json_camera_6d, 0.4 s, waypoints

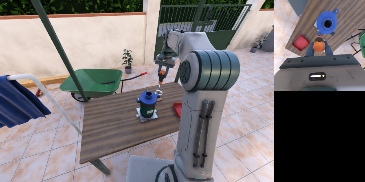R 166 -104 649, -5 77 64, -87 -35 35, 32. Base. Head 7 42. Camera 750, 0 -74 -67
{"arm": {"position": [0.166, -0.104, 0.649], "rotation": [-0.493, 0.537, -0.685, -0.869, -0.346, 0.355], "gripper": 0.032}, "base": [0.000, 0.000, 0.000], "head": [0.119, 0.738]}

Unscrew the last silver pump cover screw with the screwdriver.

{"arm": {"position": [0.168, -0.102, 0.647], "rotation": [-0.995, -0.006, -0.103, -0.070, -0.695, 0.716], "gripper": 0.022}, "base": [0.000, 0.000, 0.000], "head": [0.116, 0.738]}
